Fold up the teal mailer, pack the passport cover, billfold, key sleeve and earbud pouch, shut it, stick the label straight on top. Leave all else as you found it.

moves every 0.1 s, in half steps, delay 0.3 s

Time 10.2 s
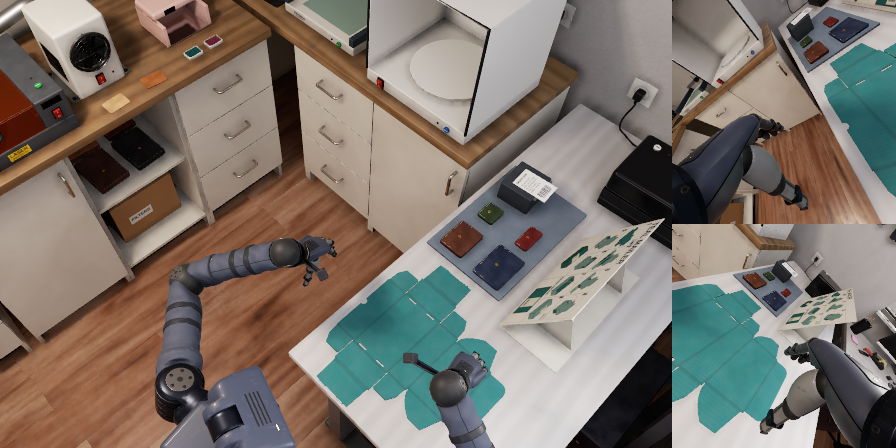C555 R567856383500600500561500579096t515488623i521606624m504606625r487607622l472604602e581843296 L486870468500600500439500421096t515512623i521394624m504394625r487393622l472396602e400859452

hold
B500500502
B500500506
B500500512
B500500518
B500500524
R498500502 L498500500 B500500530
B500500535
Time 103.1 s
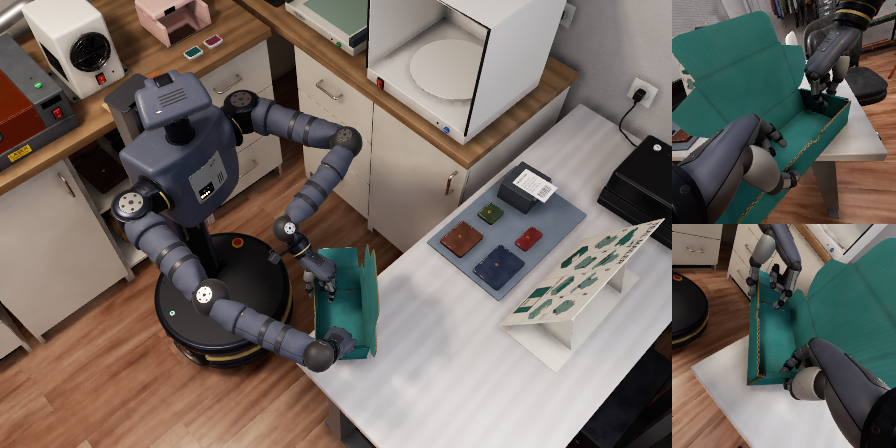C555 R495892415498600496546504589000t503549621i516563624m506546562r489543556l478541551e421844432 L488891457502593462409517539025t515481625i515426626m507456574r491460566l479461560e506837553

L549498497498512500500
L547500494500512500500t501494499
Rt507532482i501472487 L545500490500512500500
L541500490500512500500
L527498492
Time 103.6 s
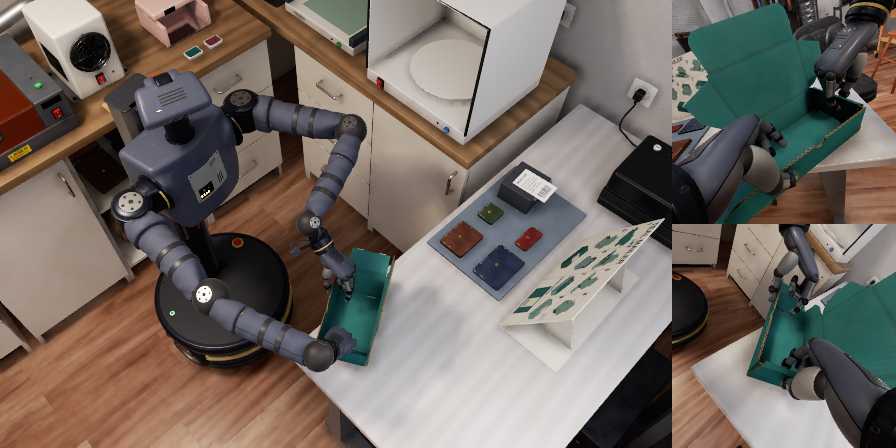C555 R495892415499600496546504588000t508549622i519565625m506545562r489543556l478541551e421844432 L500891458497592462415518550025t514481624i515426626m507456574r491460566l479461560e509835563

Rt505532481i503470486 Lt502494500
hold
L500500496t503494500
Rt504529484i504472489
R504514502504500500500t501523489i503479493
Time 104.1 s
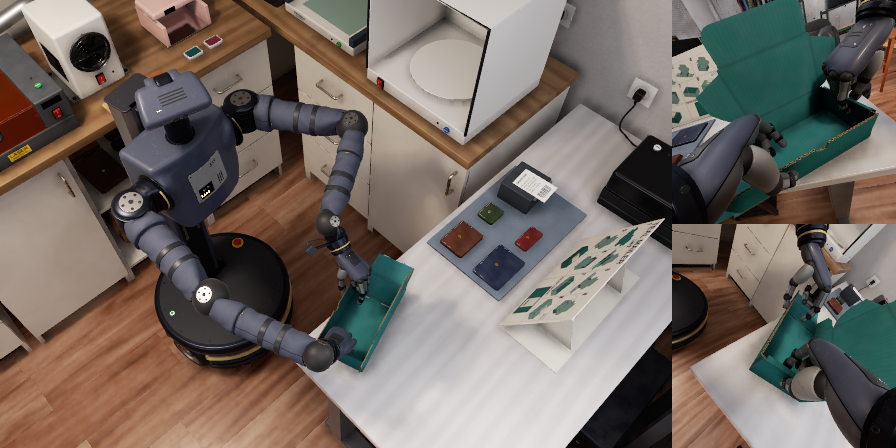C555 R495892415499600496546504588000t508548623i517566625m506545562r489543556l478541551e421844432 L508891456494593463419517556024t514480624i515426626m507456574r491460566l479461560e510835566

R508520505508502497500t502518492i504483495
R510524505508504497500t503515494i503487496
R510528505508504499500t510512496i501490497 Lt502498500
R509528507506502501500t509511497i500492498
Rt508511497i500494499 Lt501500500
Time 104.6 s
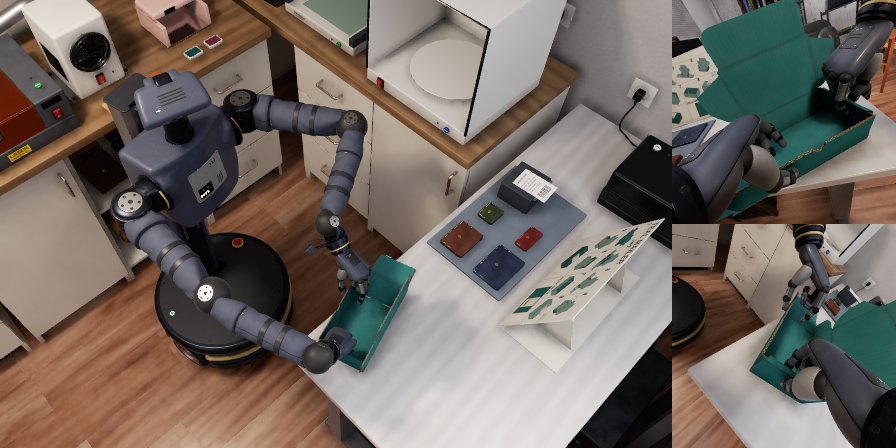C555 R496892416500600499548501588000t506547623i516566625m506545562r489543556l478541551e422844433 L508890456494593462419518556021t515477624i515426626m507456574r491460566l479461560e510835566

Rt506510497i500495499 Lt500501500
Ri500497499 Lt499503500
Rt504508497i500498499 Lt498503500
R502520504t501503499i500499500
Rt500499500i500501500
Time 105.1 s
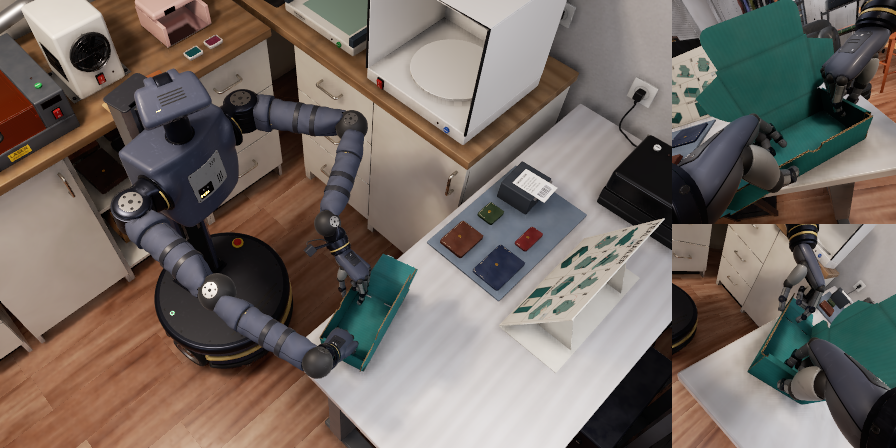C555 R497894416502600504549496587000t511544624i516564624m506545562r489543556l478541551e424844435 L508890456494592462419518556020t517476624i515426626m507456574r491460566l479461560e510835565

R502522504t500499500i500502500
R502522502t500498500i500504500
R502524502t500497500i500505501
R500524502t502486499i500506501m500499507r500498503l500500503
R500524502t504484498m500497510r500499503l500499503
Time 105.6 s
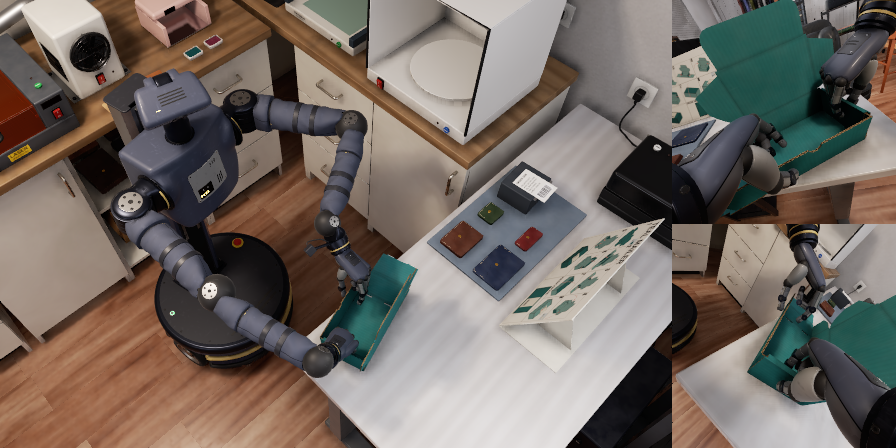C555 R498894417502600504549496587000t511541625i516565624m506545560r489543556l478541551e424844435 L508890456494593462419518556023t515479624i515426626m507456574r491460566l479461560e510835566

R498526500t505485498i499500500m500499516r500498507l501498506
Rt502495500i499497501m500501516r500500504l500499504
Rt501501501i499495501m500502515l500500503
Rt500503501i500497500m499503514r500500502l500500502
Rm499503513
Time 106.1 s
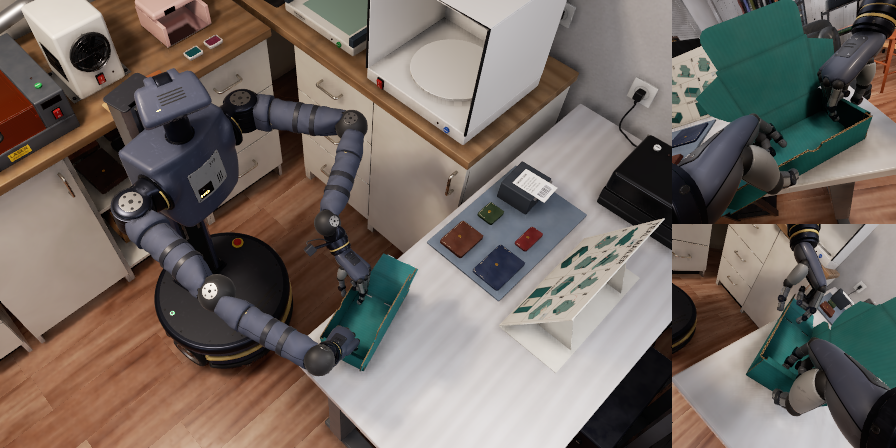C555 R498894418503600504549496587016t514525624i516572625m506542563r490541560l478540554e424845435 L508890456494592462419518556023t515479624i515426626m507456574r491460566l479461560e510835566

Rm499503514r500500502
Rm499504514r500500502l501500501
Rm499505515
Rm499506515
Rt500495500i500505500m500507515r500499501l500499501 L504498498500500502500
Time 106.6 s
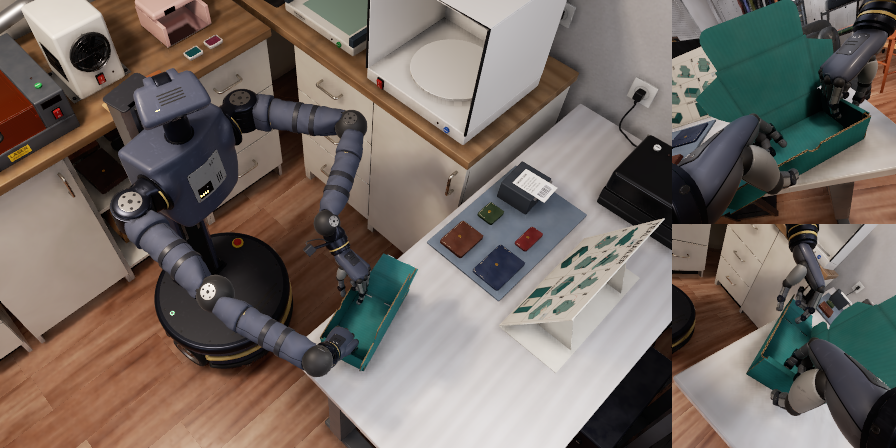C555 R498894417503600504549495587013t515526624i515567625m506541569r490541564l478540558e423845434 L508890456494592462419518556023t515479624i515426626m507456574r491460566l479461560e510835565

Rt500487500i500513500m500508515 L504472502495500508500
R504530504t500487500 L507446507489500513500e505474531
R504514504m498509515 L516442518487500515500
R505494507 L529452531487500515500
R502476502 L547474551487500515500
